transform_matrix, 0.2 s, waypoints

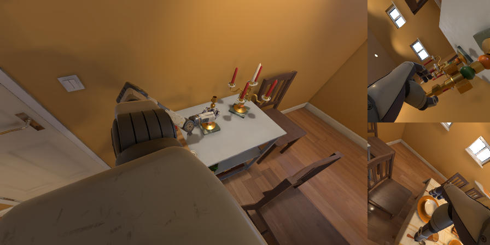R 487 -391 1321, 0 0 -100, 100 0 0, 96, tips 15 -12 123, 21 106 124, 4 106 125, -13 107 122, -28 104 102. L 487 555 1002, 68 73 -7, -73 69 0, 44, tips 15 -17 125, 24 -77 125, 6 -77 125, -10 -40 66, -22 -39 59. Base. Head 66 50. Camera 80 70 1600, 26 59 -77, 92 -40 0
right matrix: 0.000 1.000 0.000 0.487 1.000 0.000 0.001 -0.391 0.001 0.000 -1.000 1.321; gripper: 0.096; thumb: 0.015 -0.012 0.123; index: 0.021 0.106 0.124; middle: 0.004 0.106 0.125; ring: -0.013 0.107 0.122; little: -0.028 0.104 0.102
left matrix: -0.050 -0.728 0.684 0.487 -0.050 0.686 0.726 0.555 -0.998 0.002 -0.070 1.002; gripper: 0.044; thumb: 0.015 -0.017 0.125; index: 0.024 -0.077 0.125; middle: 0.006 -0.077 0.125; ring: -0.010 -0.040 0.066; little: -0.022 -0.039 0.059
base: 0.000 0.000 0.000
head: 1.159 0.873

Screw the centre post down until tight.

right matrix: 0.000 1.000 0.000 0.488 1.000 0.000 0.000 -0.391 0.000 0.000 -1.000 1.321
left matrix: -0.049 -0.728 0.684 0.486 -0.049 0.686 0.726 0.554 -0.998 0.002 -0.069 1.002; gripper: 0.045; index: 0.023 -0.077 0.126; middle: 0.006 -0.077 0.126; little: -0.021 -0.039 0.059
head: 1.157 0.872
